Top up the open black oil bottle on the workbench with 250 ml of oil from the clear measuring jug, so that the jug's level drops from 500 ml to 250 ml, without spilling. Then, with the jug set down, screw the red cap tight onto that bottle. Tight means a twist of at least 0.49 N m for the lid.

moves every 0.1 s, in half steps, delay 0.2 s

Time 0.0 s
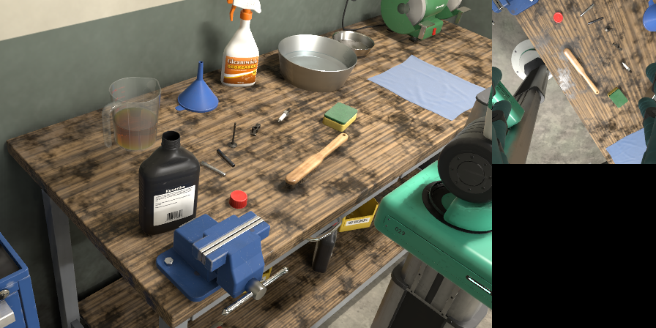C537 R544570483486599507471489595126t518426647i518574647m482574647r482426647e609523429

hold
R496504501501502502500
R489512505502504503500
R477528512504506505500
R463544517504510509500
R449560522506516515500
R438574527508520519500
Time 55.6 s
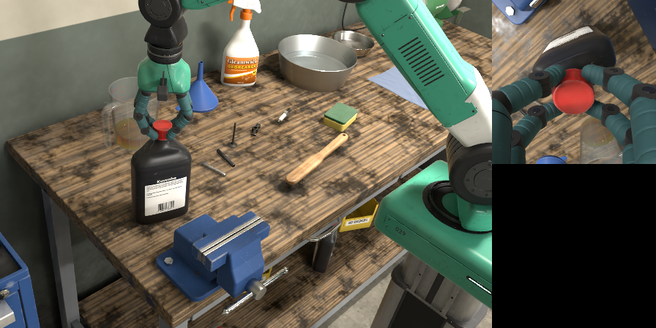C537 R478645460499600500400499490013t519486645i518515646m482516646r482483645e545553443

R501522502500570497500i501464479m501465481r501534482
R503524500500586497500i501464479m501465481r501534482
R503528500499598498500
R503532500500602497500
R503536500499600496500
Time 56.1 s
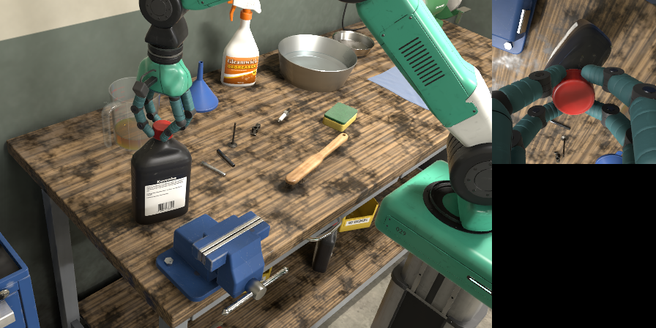C537 R477645460499600500411499545013t519486645i518515646m482516645r482483645e545553443

R503540500499594496500
R503542500498584497500
R503544500498572497500
R503544500499556496500
R502544499499542496500
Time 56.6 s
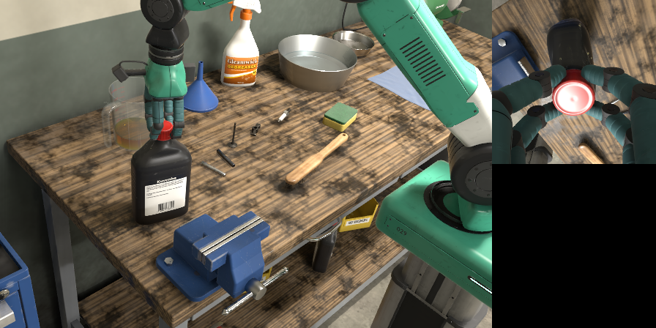C537 R477645460498600500480499598013t519486645i518514646m482516645r482483645e545553443

R502544499499524496500
hold
hold
R503544500496512495500
R503546500496524495500
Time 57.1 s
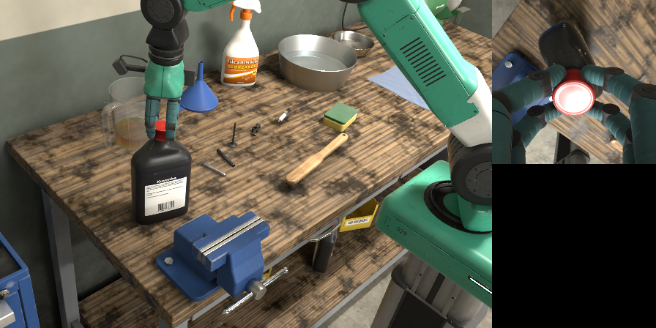C537 R478645460498600501500499600013t519486645i518514646m482516645r482483645e545553443

R502548499499530496500
R502548499499532496500
R502548499498532497500
R502548499496528495500t499524487m500465480r500534482
R502548499498522494500
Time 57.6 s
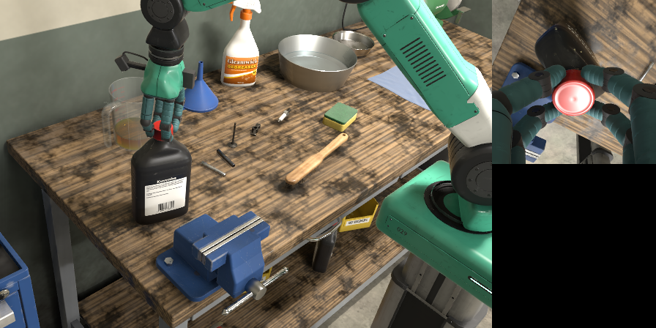C537 R477645460498600501524500597013t519486645i518514645m482516645r482483645e545553443

R502548499498518494500
R493504500500498500500
hold
hold
hold
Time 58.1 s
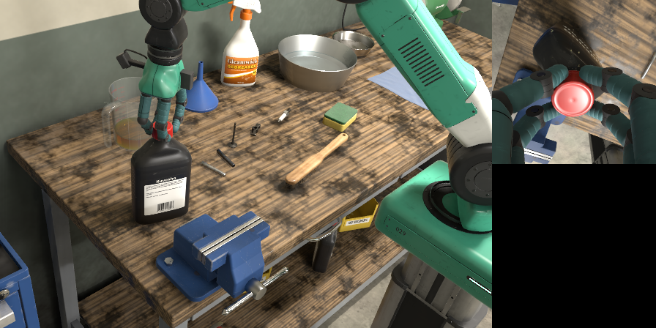C537 R477645460498600501529499596009t520488644i518513645m482515645r482482645e545554443

hold
R504514499498500497500
R506524498
R506532498498502497500
R506540498498506497500
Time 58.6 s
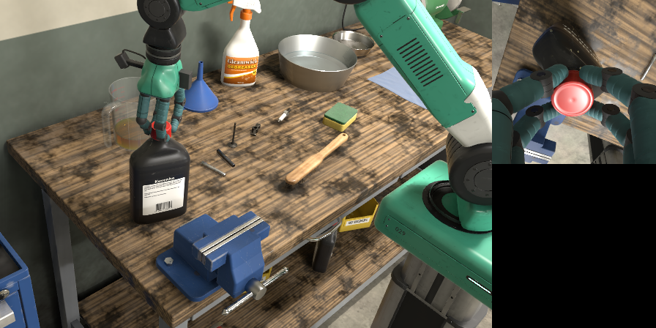C537 R477646460499600501529500596009t520488644i518513645m482515644r482481645e545554443

R506544498498510497500
R506546498498514497500
R505546496496518495500
R505546496496522495500
R494504502500496500500
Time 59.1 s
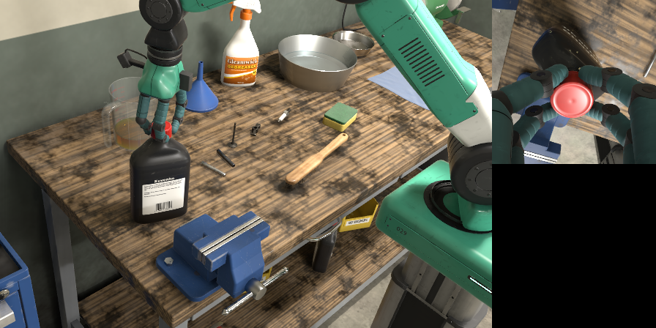C537 R477646461498600501537500593008t520488644i518512644m482515644r482481644e545554443

hold
R494506499
hold
hold
R503518498498502497500
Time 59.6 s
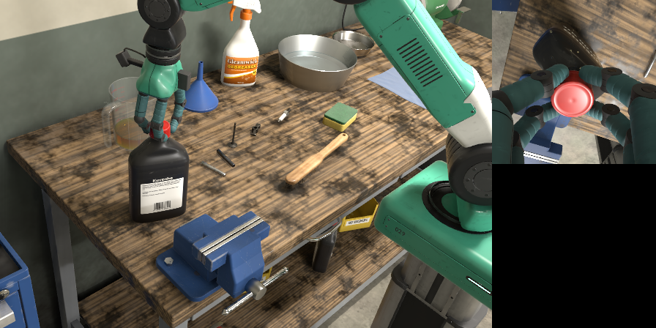C537 R476646461498600501536500593008t520488644i518513645m482515645r482481644e545554443

R509530496
R509540496499506496500
R508546497498510494500
R506548498498516494500
R505548496496520495500
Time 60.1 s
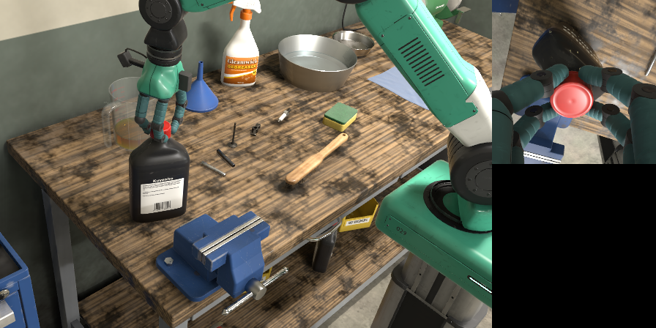C537 R477646461498600501540500592008t520488644i518512644m482515644r482481644e544554443

R505546496496516495500t498521489i500468482m500466483r500535483
hold
hold
R504534495499500496500
R504524495
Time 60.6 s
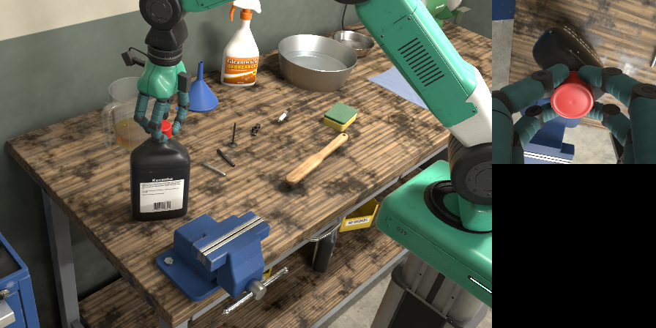C537 R477646461498600500548501588007t520489644i518512644m482515644r482482644e544554443

R502516496499498496500
R502508496
R502508499499498498500
R502506499500498500500
hold
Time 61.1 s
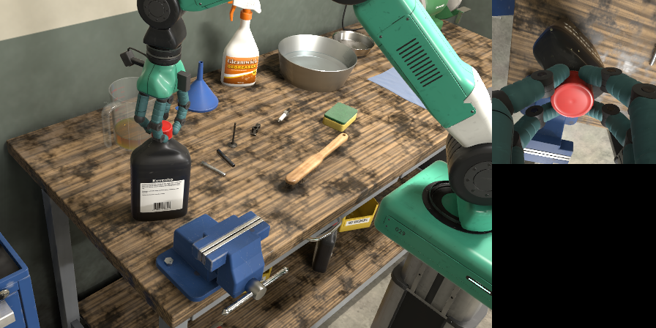C537 R477646460500600500547500588007t521489644i518512644m482515645r482481645e545554443

hold
hold
R500508500t498517491i500471484m500470484r500532485
R498506501t499504497i500488494m500486494r500516494
Rt499487502i500510501m500507501r500496501
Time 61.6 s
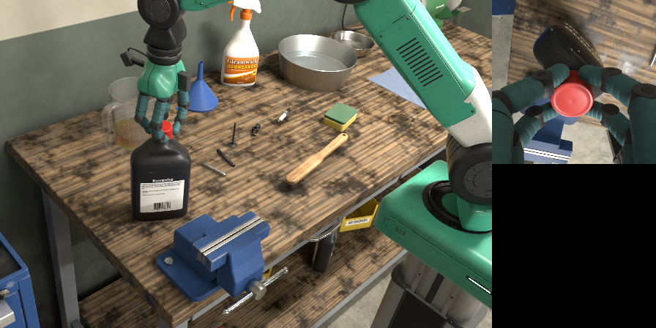C537 R477646460500600500546500589007t521489644i518512645m482515645r482481645e545554443

Rt499482503i500518502m500515502r500489502
Rt499481502i500520502m500517502r500488501
Rt498489501i500518501m500514501r500490501
Rt499497500i500507500m500505500r500496500
Rt499501500i500500501m500500501r500500501
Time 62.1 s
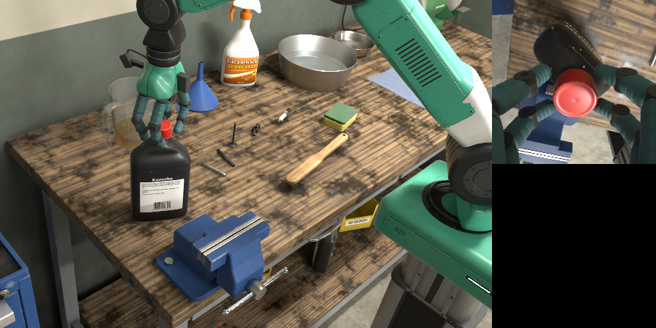C537 R477647460500600500546500589043t520470646i518529646m482529646r482471646e544554443

Ri500497500m500498500r500501500
Rt500501500i500497500
hold
hold
hold
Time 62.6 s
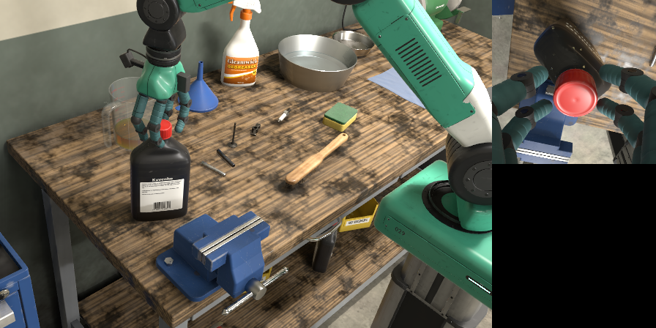C537 R477646460500600500546500589045t519470646i518531646m482530647r482470647e544554443

R498498501
R500496500
R500496500
R500496500
hold
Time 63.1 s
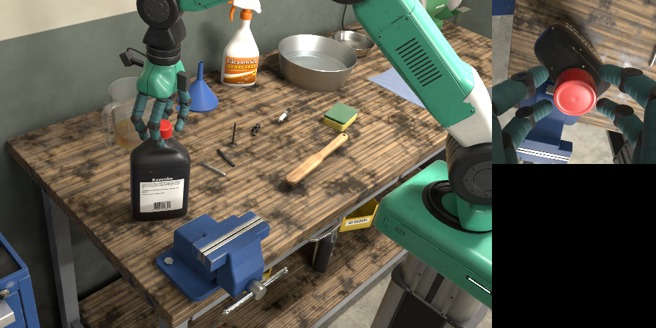C537 R477646460500600500546500589045t519470646i518530646m482530646r482470646e545554443

hold
hold
Rt500505500i500495500m500495500r500505500
R500500503
hold
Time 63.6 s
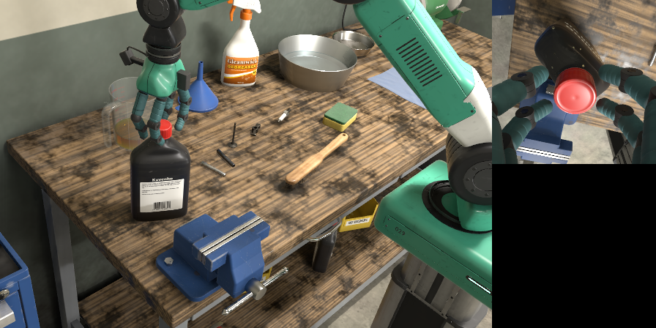C537 R477645460500600500546500589045t519470646i518530646m482530646r482470646e545554443

Rt500504500i500495500m500495500r500505500
R500500500t500504500i500496500m500495500r500505500
Rt500504500i500496500
Rt500504500i500495500m500495500r500505500
Rt500504500m500495500r500505500
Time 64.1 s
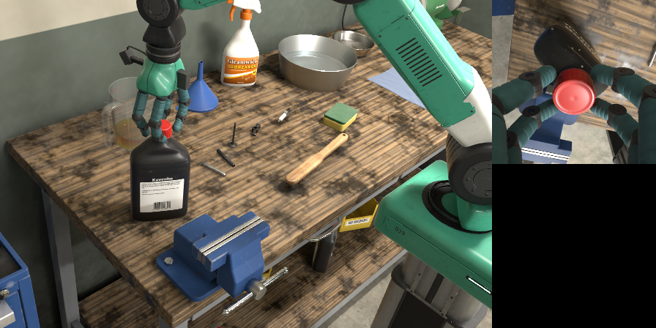C537 R477645461500600500546500589030t519477646i518523646m482522646r482478646e545554443

Rt500504500i500496500
Rt500504500i500495500m500495500r500499500
Rt500504499i500494498m500494498r500507498
Rt500513494i500480491m500479491r500522491
R500506500t500519491i500473487m500473486r500529486
